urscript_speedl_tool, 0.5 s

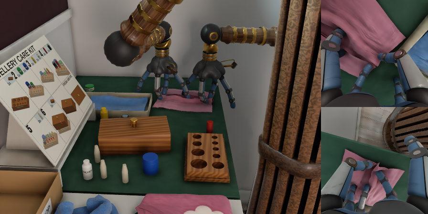R 197 636 1376, 1 100 1, -56 1 -83, 20, tips 0 -22 176, 116 0 177, 0 18 174, -115 0 177. L 2 636 1427, 0 100 -2, -32 -2 -95, 31, tips 0 26 176, 116 0 177, 0 -25 175, -115 0 177. Base. Camera 652, 0 44 90, 100 1 0

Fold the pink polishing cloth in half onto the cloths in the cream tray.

speedl(in_tool([0.000, 0.000, 0.000, 0.00, 0.00, 0.00]), a=5) # right
rq_move(234) # right
set_thumb([0.000, 0.002, 0.001]) # right
set_index([0.000, 0.000, 0.000]) # right
set_middle([0.000, 0.000, 0.000]) # right
set_ring([0.000, 0.000, 0.000]) # right
speedl(in_tool([0.000, -0.002, 0.000, 0.00, 0.00, 0.00]), a=5) # left
rq_move(205) # left
set_thumb([0.000, 0.005, 0.004]) # left
set_index([0.035, 0.000, -0.021]) # left
set_middle([0.000, -0.006, 0.004]) # left
set_ring([-0.035, 0.000, -0.019]) # left
set_base([0.000, 0.000, 0.000])
